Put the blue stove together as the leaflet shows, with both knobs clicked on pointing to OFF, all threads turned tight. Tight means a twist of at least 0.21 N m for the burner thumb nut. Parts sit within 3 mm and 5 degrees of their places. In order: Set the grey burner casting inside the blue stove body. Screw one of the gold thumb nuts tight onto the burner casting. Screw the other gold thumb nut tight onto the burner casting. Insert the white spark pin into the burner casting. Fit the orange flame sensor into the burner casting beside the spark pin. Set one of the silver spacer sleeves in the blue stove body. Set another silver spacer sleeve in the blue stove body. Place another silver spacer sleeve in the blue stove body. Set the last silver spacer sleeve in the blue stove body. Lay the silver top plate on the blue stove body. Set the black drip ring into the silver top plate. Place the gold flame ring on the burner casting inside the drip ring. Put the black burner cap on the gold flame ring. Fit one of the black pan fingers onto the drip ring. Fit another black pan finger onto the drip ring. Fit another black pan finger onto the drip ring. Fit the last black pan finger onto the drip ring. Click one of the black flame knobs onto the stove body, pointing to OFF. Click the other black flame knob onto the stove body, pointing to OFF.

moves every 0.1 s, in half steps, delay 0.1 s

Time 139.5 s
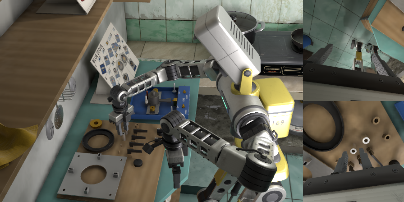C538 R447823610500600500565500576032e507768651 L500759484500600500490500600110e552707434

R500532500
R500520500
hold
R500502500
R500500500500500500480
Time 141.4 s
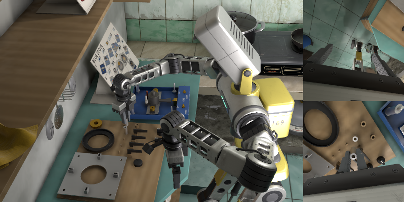C538 R454808619500600500561500579016e515760664 L500759484500600500490500600110e552707434

R565488584501490498500
R564494585501492498500
R563498587500492500500
R563500587500492500500
R564500585500492500500
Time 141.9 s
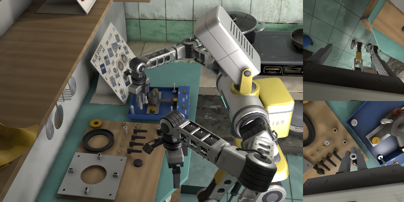C538 R470805641500600500555500584016e533752677 L500759484500600500490500600110e552707434

R564500585500490500500
R566500586500490500500
R565500588499492497500
R563498587501492498500
R563498587500492500500e565444494
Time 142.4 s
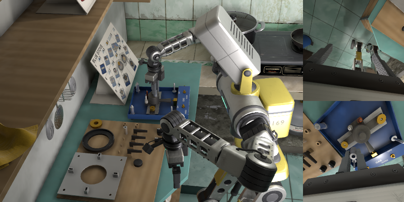C538 R488806664500600499548500588016e556733683 L500759484500600500490500600110e552707434

R566500586500492500500e560454491
R564500585500492500500e552460488
R559500579501490498500e542470489
R549500569501490498500
R536508548500492500500
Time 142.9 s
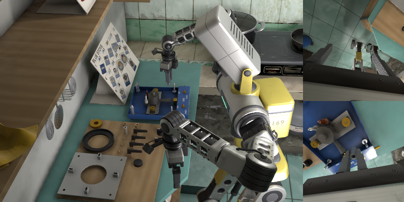C538 R506805687501600499540500591016e571721680 L500759484500600500490500600110e552706434

R524514529
R510510514
hold
hold
R500500500500498500500
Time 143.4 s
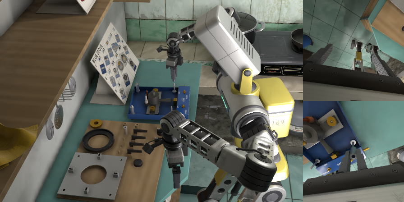C538 R511807695500600499537501593016e574720680 L500759484500600500490500600110e552706434

hold
hold
R499506497
R500512496
R500514496
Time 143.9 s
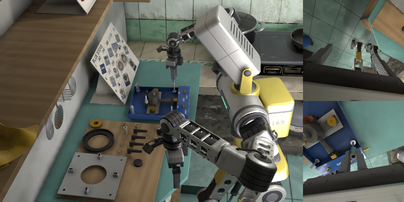C538 R511808694500600499536501593016e573720680 L500759484500600500490500600110e552706434

R501510498
R500508500
R500508500
R500512500
R500516500
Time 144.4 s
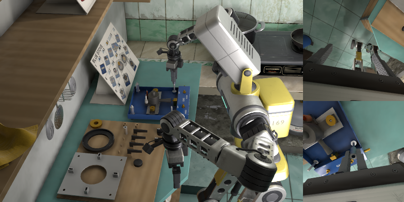C538 R511811694501600499536501593016e572721680 L500759484500600500490500600110e552706434

R500522500
R500528500
R500530500
R500532500
R500530500
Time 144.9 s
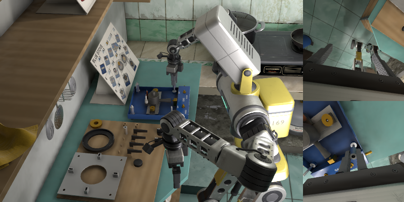C538 R511818694500600499536501593016e569723681 L500759484500600500490500600110e552706434

R500526500
R500518500
R500510500
R500504500
R500502500
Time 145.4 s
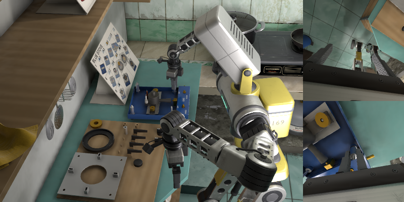C538 R511823694500600499536501593016e567725682 L500759484500600500490500600110e552706434

hold
hold
R500500500500500500511
hold
hold
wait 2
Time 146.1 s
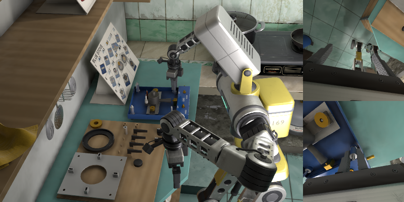C538 R511824694501600499536501593027e567725682 L500759484500600500490500600110e552706434

hold
R500496500
R500482500
R500466500
R494446494
R487432483500502500505
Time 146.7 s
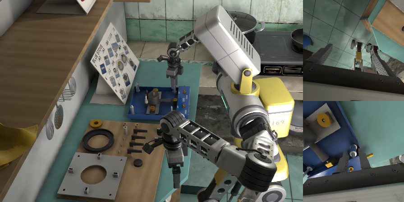C538 R511818694501600499536501593027e570722681 L500759484500600500490500600110e552706434

R468434461e511496497
R450448440
R437470427500502500500
R435486423
R432496420500502500500
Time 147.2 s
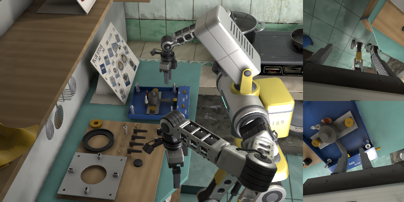C538 R501805682500600500538500593032e568723681 L500759484500600500490500600110e552706434

R432500420500502500500
R432502420
R432502420500502500500
R431500421
R431500421499502502500
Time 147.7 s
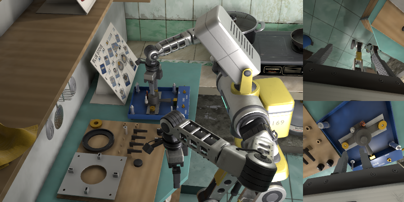C538 R483805660501600500539500592032e550739683 L500759484500600500490500600110e552706434

R434500421
R434502421500502500500
R432502420e414542453
R432506420500502500500
R435516423
